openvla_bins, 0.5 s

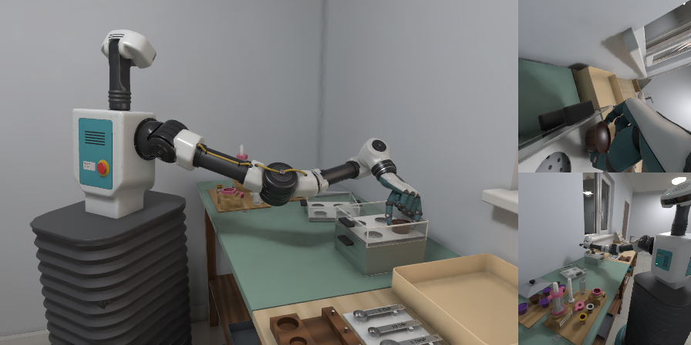R 393 140 1058, -19 97 -14, 74 5 -67, 30, tips 15 16 124, 15 77 125, 6 45 63, -10 43 56, -22 42 51. Base. Camera 521, -1 -97 -25

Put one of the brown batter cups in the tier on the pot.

128 129 127 128 128 128 105 127 115 129 127 141 129 128 128 130 128 127 130 128 127 129 128 128 128
